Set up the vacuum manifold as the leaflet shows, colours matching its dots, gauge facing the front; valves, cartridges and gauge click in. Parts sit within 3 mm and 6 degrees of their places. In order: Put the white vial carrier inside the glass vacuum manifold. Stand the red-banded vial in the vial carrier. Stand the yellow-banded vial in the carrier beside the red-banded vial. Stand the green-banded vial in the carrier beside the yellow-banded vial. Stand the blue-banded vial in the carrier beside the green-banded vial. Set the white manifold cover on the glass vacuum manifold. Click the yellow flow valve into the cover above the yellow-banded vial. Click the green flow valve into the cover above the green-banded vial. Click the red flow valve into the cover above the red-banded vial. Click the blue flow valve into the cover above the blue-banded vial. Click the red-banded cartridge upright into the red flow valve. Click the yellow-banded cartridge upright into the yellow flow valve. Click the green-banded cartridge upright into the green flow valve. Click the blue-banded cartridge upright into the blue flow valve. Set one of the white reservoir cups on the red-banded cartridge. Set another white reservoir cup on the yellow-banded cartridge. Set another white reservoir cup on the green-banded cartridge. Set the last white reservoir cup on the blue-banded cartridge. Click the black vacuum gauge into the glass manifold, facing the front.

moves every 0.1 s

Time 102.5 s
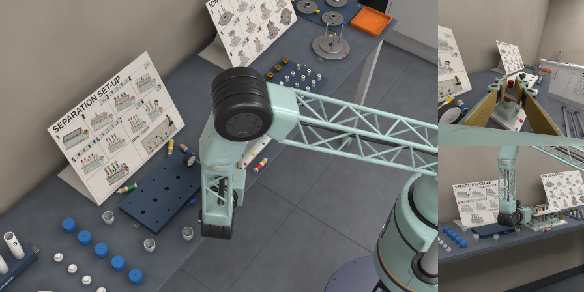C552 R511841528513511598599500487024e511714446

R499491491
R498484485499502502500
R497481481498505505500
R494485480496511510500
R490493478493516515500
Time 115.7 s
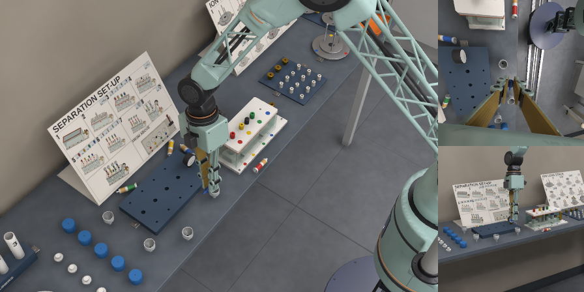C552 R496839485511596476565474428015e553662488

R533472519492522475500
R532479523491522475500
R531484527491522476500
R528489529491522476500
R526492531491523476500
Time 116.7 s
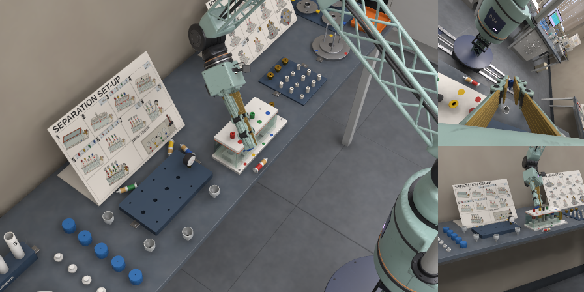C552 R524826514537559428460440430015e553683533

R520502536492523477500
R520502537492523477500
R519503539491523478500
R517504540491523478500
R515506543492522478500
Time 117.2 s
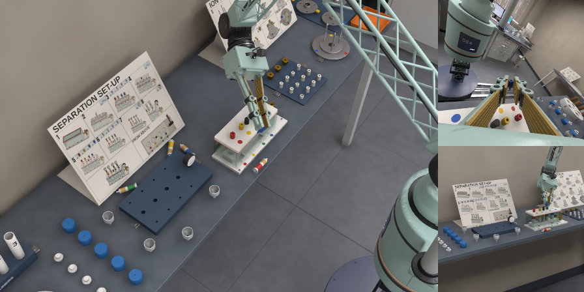C552 R534826534521535409417458464015e562699562

R512508545492522478500
R509510547493522479500
R503513546493520481500
R498515543494517484500
R495514537496514487500
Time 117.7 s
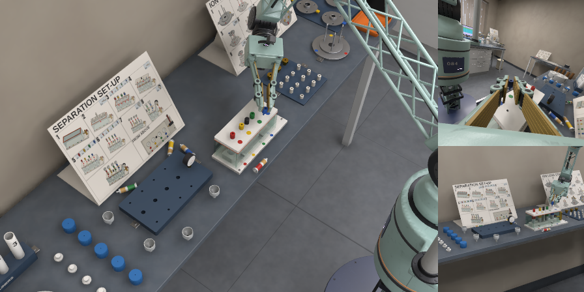C552 R538832557497520402401490500015e576717585

R496512531497511491500
R496509521499508494500
R497506514499505496500
R498503506
hold
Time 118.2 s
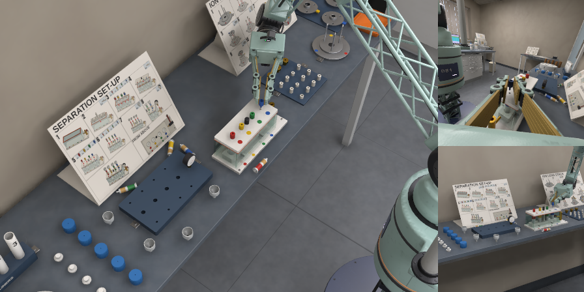C552 R536836568488517402401501513015e581725591

hold
R500500500
hold
R500502500
R500504500
R500506501
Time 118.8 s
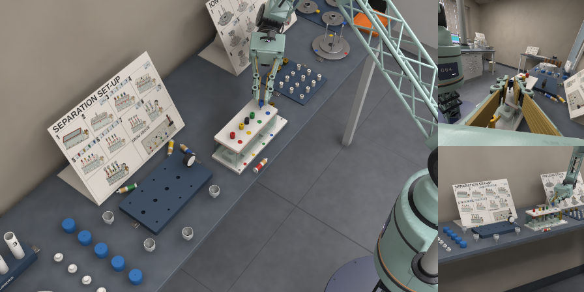C552 R536836568488517402401501513015e581725592

R500506501
R500506500
R500505499
hold
R500501500
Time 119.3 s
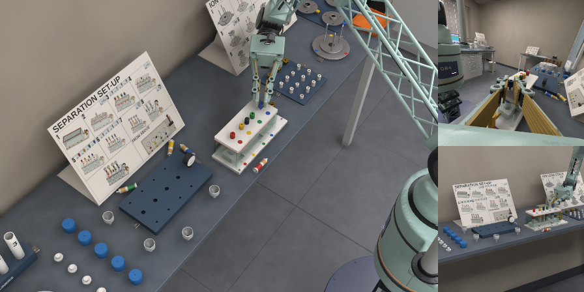C552 R536839568488517402401501513015e581727592

hold
hold
R500504500
R500507500
R500508500
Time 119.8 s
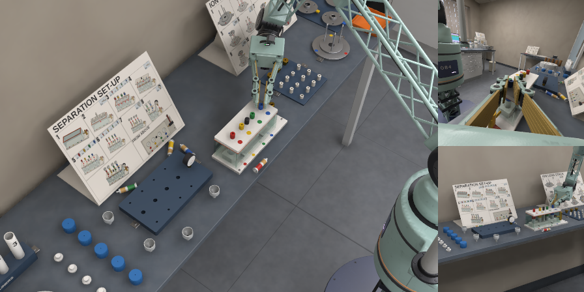C552 R536841568488517402401501512015e580728593

R500508500
R500508500
R500510500
R500511500502500500500
R500512500
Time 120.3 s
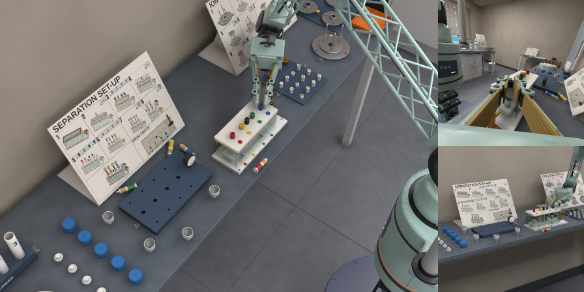C552 R536841568487515402401500513015e580731594

hold
R499511499
R499508499
R500505499
R500502499
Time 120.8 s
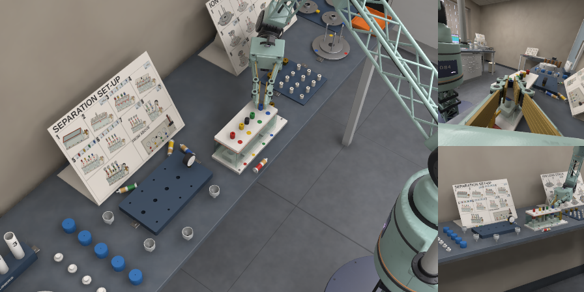C552 R536841568487516402401500513015e580731593

R500500499
hold
hold
R500500500501500500510
hold
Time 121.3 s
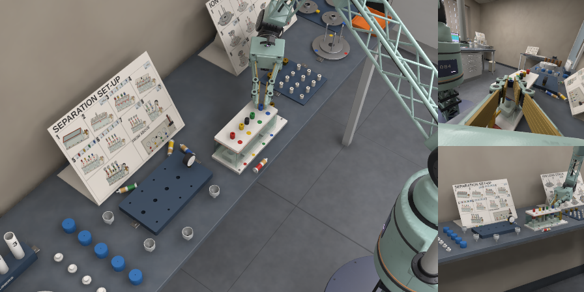C552 R536841568487517402401500513022e580729593

hold
hold
R500497503
R501490508
R502483514502501499500
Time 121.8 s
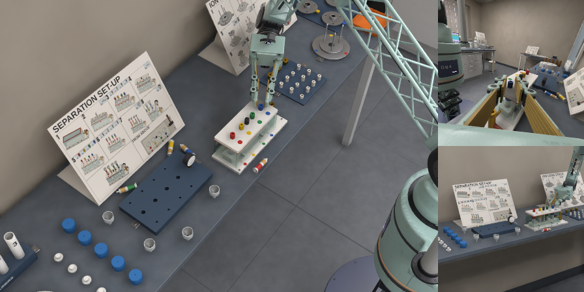C552 R536839570487518402401500513025e581728593

R502478517505502498500
R502477512508503496500
R500479499511503495500
R499484484514503494500
R498490475517504493500
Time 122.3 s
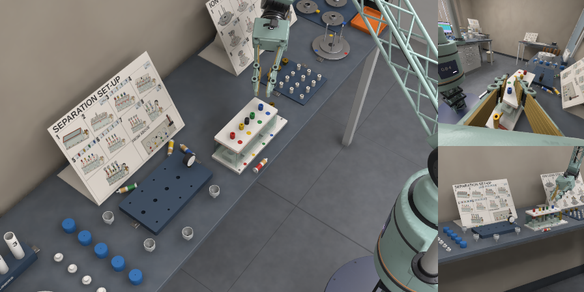C552 R537829570484536408402505519025e586709586

R499494471520505492500
R499496471521505492500
R499497471522505491500
R498499472523506490500
R499499471524506490500
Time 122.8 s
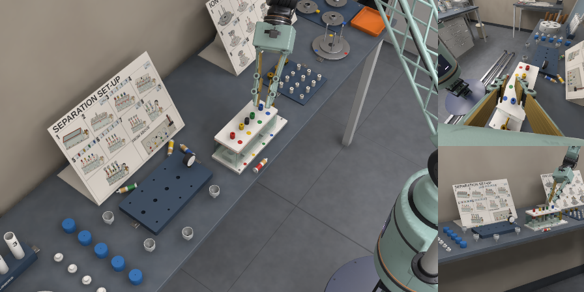C552 R536828554483568429406511533025e589677562

R499499471525506490500
R498500470525506489500
R499500469526506489500
R498501469525506489500
R499502471523505490500
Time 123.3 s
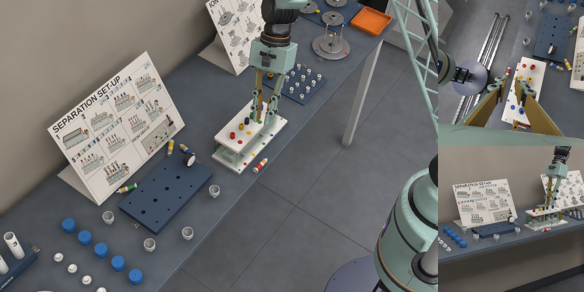C552 R535828539491593465413510549025e589652528

R498503474521505491500
R498505476519505492500
R499506478516504493500
R499508480514504493500
R499510482513504494500
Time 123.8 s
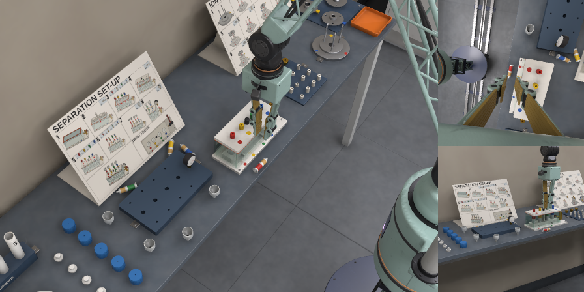C552 R535832527503600495419505558025e584645504

R499514484513504495500
R500518487512503495500
R500522491510503495500
R501526496509503496500
R502531501506502497500
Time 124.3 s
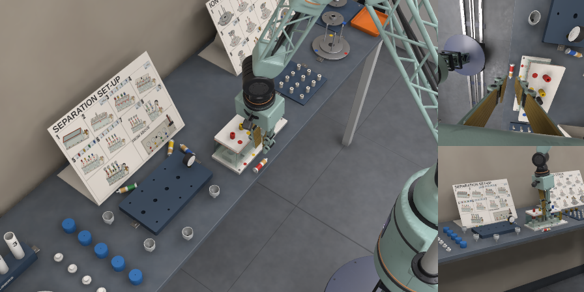C552 R535843522511598513422500563025e571650494

R502533503503501499500
R502533503
R503532502
R502525502
R501518501
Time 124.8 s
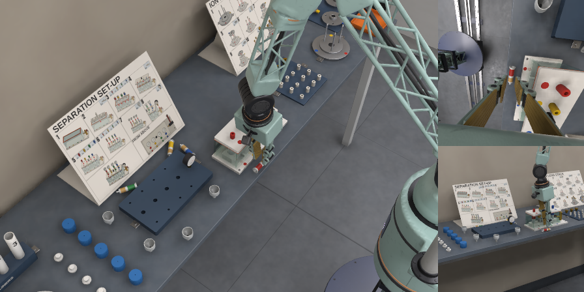C552 R536858524512598514422500563025e557661499

R501509500
hold
hold
hold
R500508501
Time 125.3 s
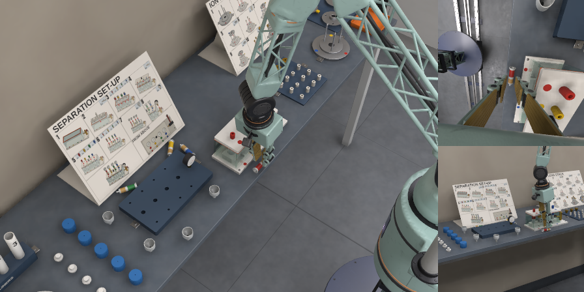C552 R536860523511598515422500563025e556663500

R501515501
R500518501
R501513501
R500507501
hold
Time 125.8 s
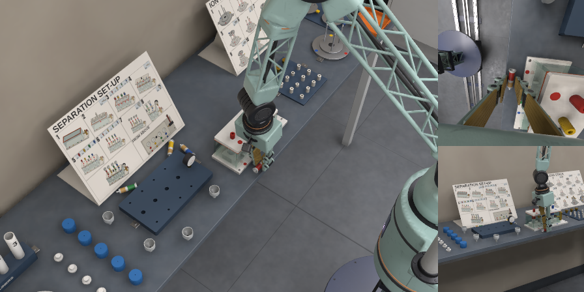C552 R536867524512598514422500563025e550668502

hold
R500500500
R500500500500500500475
hold
R500500500
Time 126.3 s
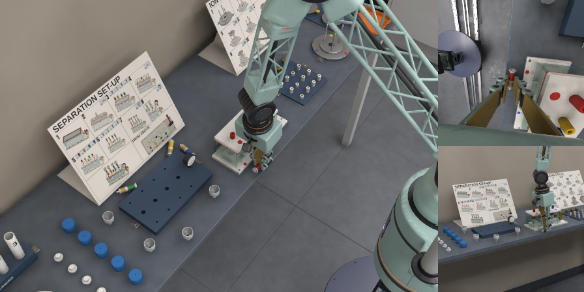C552 R536867524512598515422500563016e550668502

hold
hold
hold
R500499500
R500492500
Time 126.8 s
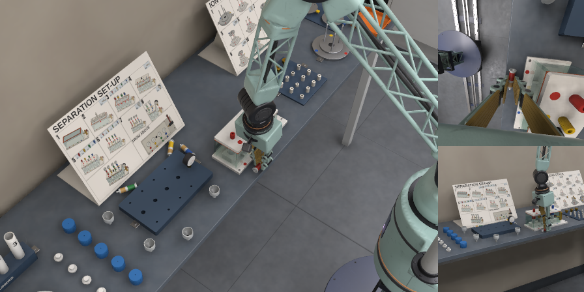C552 R536866524512598515422500563015e551668502

R500482500499499500500
R501473500
R500468500
R501466500
R500465500
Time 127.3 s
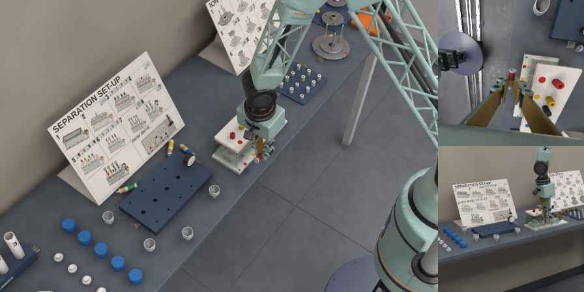C552 R536851524511598514422500562015e562657498

R500467500
R500469500498500500500
R500476500494499503500
R500482500490499505500
R499486501488499506500
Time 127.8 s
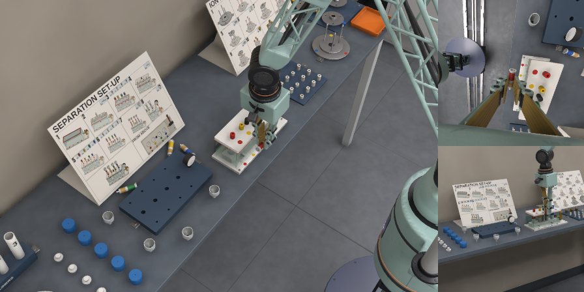C552 R536838524506600506421501561015e576647497

R497488502488498507500
R496489502488498507500
R496490502487498508500
R495491503486498508500
R494491504485498509500
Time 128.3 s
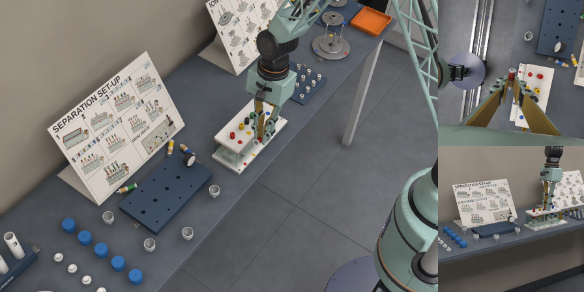C552 R534832525493599484418504557015e586645506

R492491504483498509500
R490491505480497511500
R487492507477496513500
R484494509475496515500
R483496509473496516500
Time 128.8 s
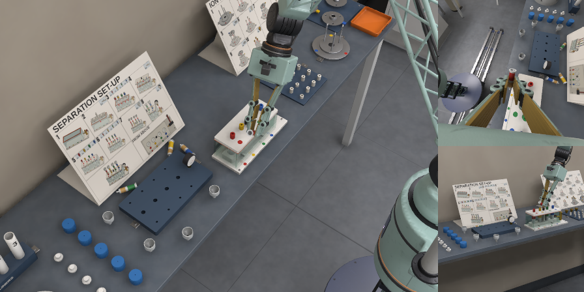C552 R528827528477584451414506550015e588652526

R483499510472496516500
R483500510473497516500
R483501510474497515500
R484502509475497514500
R484504509476498514500
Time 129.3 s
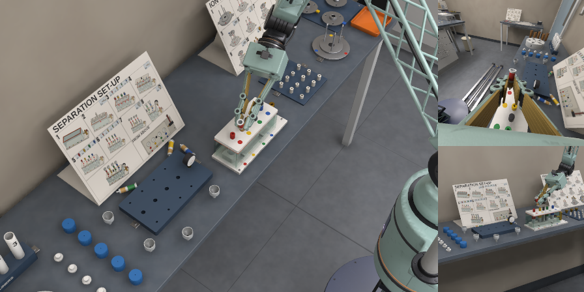C552 R519827533465548419409503541015e581677557

R486506509479498512500
R488508508483499510500
R491509506487499507500
R494508503491500505500
R497504501495500503500
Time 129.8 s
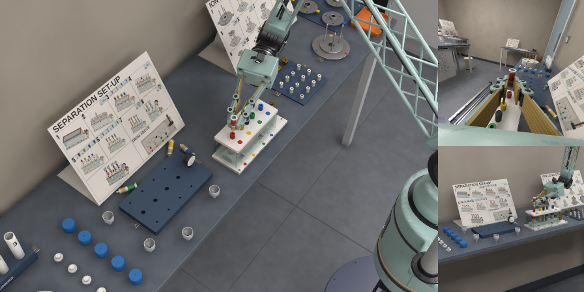C552 R514830536463524410407500538015e574702573

R499502500
hold
hold
R500502500501500499500
R500504500
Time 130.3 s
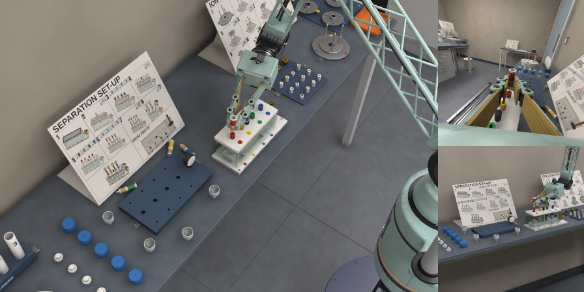C552 R513831536463523410408500538015e573703574

R500506499501500499500
R500508499
R500507500
R500506500
R500504500
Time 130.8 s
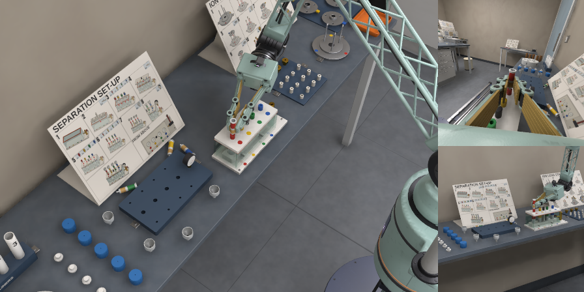C552 R513834536463523410408500538015e572706575

hold
hold
R500504500
R500507500
R500509500
R500510500
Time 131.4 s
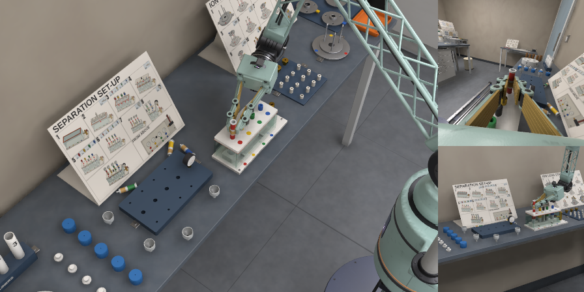C552 R514835536463522410408500538015e572707576

R500509500
R500511500
R500512500
R499513499
hold
R499512499
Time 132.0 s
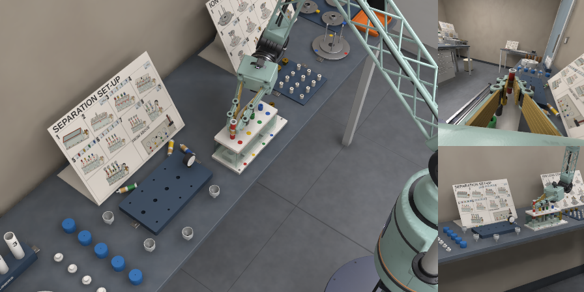C552 R514835536462521410408500538015e572709577

R500509499
R500506499
R500503499
R500502500
R500501500
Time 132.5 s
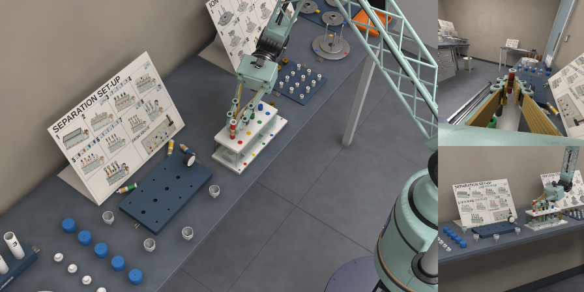C552 R513835536463523410408500538015e572707576

hold
hold
R500500500500500500500
hold
hold
hold
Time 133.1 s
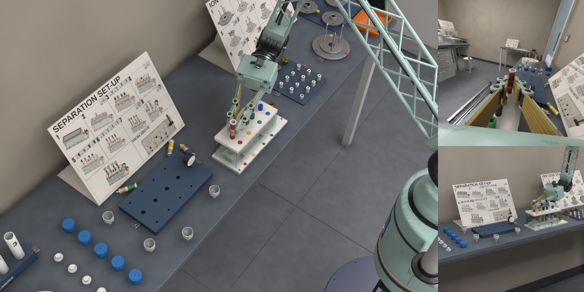C552 R513835536463523410408500538015e572707576

R500500500500500500540
R500500500500500500540
R500500500500500500540
R500500500500500500540
R500500500500500500536
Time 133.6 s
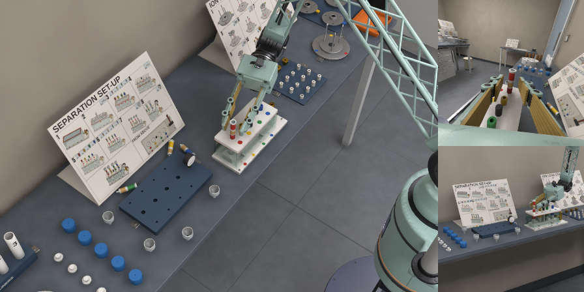C552 R513835536463523410408500538054e572706575

hold
hold
hold
R500497500
R500490500
R500481500501500500500
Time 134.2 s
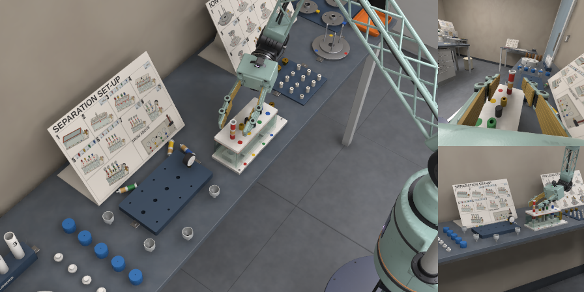C552 R513833536463523410408500538068e573705575

R500473500502499500500
R499468500504496503500
R496466500509490508500
R491467500514484512500
R484472500517480515500
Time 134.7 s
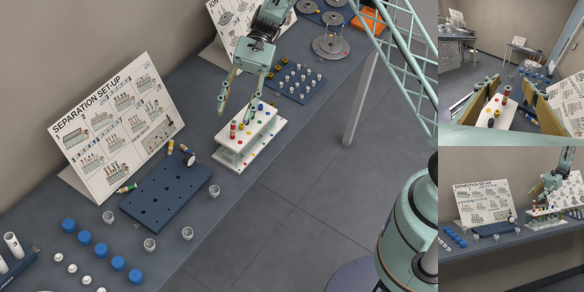C552 R512818536471532410404487526068e575690564

R479477501518478517500
R476484501517477517500
R475488501516476517500
R474493500514476517500
R476496500513475517500
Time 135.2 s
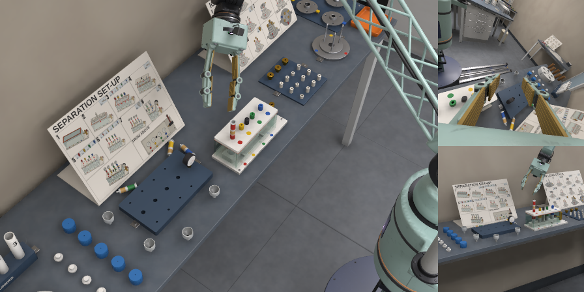C552 R500809537496554416412458477068e566682549

R477498500512475517500
R477499501511475517500
R478500501511474517500
R479501501510473517500
R479502500509473516500
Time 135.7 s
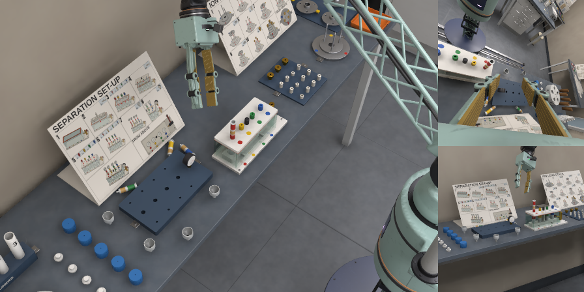C552 R489808538514571431450445433068e556682537

R480504501509473515500
R481506501508472515500
R482507500508471515500
R483510501507471514500
R484511500507471514500
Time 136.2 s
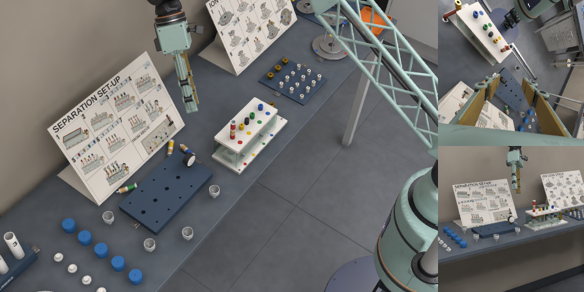C552 R480810538523583449499448415068e548683526

R485513501507470513500
R487514501507470513500
R488516501506470512500
R490517501506469511500
R490517501506469511500
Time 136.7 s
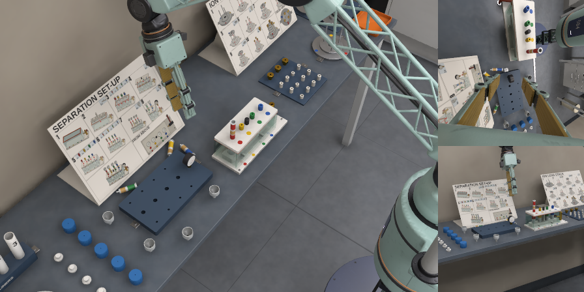C552 R472818539525593473559463428068e543682516

R491517500506469510500
R493517500506469510500
R493518500505469509500
R494518501505469509500
R494519501506468508500
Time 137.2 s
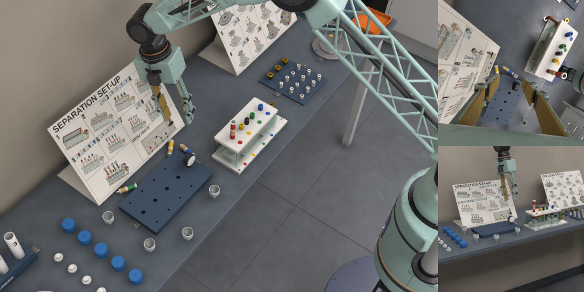C552 R468828539519598493593480471068e542679508

R495520500506468508500
R496520500505468507500
R496521501505468507500
R495521500506468507500
R495521500506468506500
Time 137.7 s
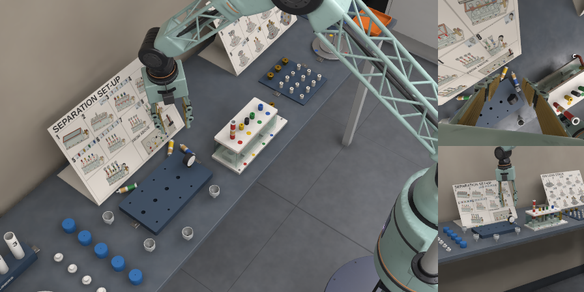C552 R465838540506599510596491527068e543676502

R495522500506468505500
R495524500506468505500
R495525500506470505500
R495525500505473505500
R495523500505476504500
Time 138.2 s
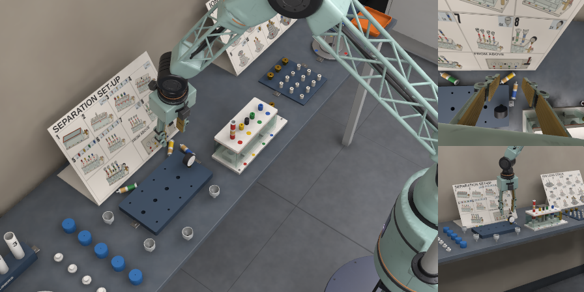C552 R462851540490598519568493573068e541677500

R496519500504480503500
R497516500503485502500
R498513501502490501500
R499508500501494501500
hold
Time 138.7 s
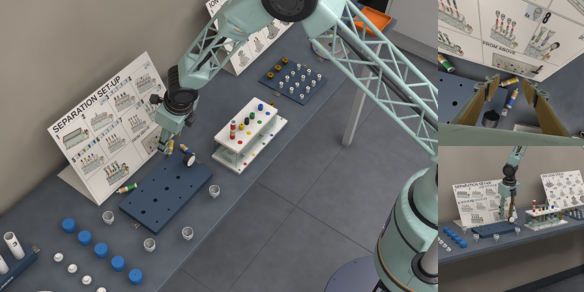C552 R461859540483596520548490587068e539680501

hold
hold
hold
R499508501501499500500
R498515502
